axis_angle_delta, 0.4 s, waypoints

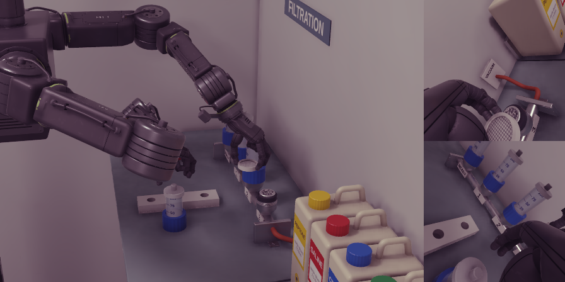R 388 -63 140, 0 0 -100, 92 38 0, 64, tips 12 1 105, 20 78 106, 6 77 105, -8 34 55, -18 33 49. L 564 -93 173, -2 1 -100, -85 53 2, 42, tips 13 -11 104, 20 -65 105, 5 -66 105, -9 -35 47, -18 -35 43. Base. Camera 203 -1435 846, 18 90 -41, 98 -20 0

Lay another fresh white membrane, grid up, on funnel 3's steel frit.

right position: 0.0 0.0 0.0; gripper: 6.4; thumb: 0.0 0.0 0.0; index: 0.0 0.0 0.0; middle: 0.0 0.1 0.0; ring: 0.0 0.0 -0.1; little: 0.0 0.0 0.0
left position: 4.1 -2.9 -1.5; rotation: -0.34 -0.41 -0.85 2.3; gripper: 2.7; thumb: 0.2 -2.2 -0.5; index: -0.1 1.1 -0.2; middle: 0.1 1.1 -0.3; ring: 0.0 0.0 0.0; little: 0.1 0.1 0.1
base: 0.0 0.0 0.0
